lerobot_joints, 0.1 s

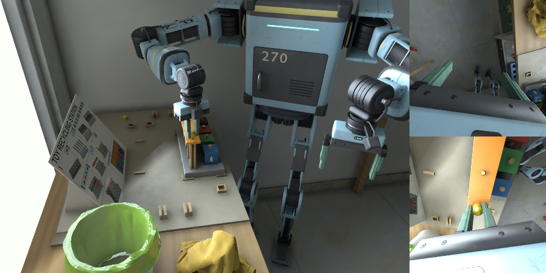R joints 87 56 -86 117 -103 85 8, 402 -259 190, 0 0 -100, -80 61 0, 21. L joints 92 37 -74 86 80 -98 47, 535 227 269, 0 0 -100, 0 -100 0, 110. Torso joints 490. Base. Camera 1264 110 771, -79 -30 -54, -35 94 1
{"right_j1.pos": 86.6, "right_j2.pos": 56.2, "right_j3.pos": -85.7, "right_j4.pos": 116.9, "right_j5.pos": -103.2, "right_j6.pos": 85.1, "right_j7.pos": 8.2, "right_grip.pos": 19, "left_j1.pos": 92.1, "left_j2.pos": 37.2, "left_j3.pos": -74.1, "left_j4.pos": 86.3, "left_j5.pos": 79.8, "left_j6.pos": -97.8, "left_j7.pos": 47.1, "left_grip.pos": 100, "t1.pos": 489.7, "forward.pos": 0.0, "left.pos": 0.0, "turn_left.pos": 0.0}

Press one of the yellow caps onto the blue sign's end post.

{"right_j1.pos": 86.3, "right_j2.pos": 56.2, "right_j3.pos": -85.8, "right_j4.pos": 116.8, "right_j5.pos": -103.5, "right_j6.pos": 84.8, "right_j7.pos": 7.6, "right_grip.pos": 0, "left_j1.pos": 92.1, "left_j2.pos": 37.2, "left_j3.pos": -74.1, "left_j4.pos": 86.3, "left_j5.pos": 79.8, "left_j6.pos": -97.8, "left_j7.pos": 47.1, "left_grip.pos": 100, "t1.pos": 489.7, "forward.pos": 0.1, "left.pos": 0.1, "turn_left.pos": 0.0}
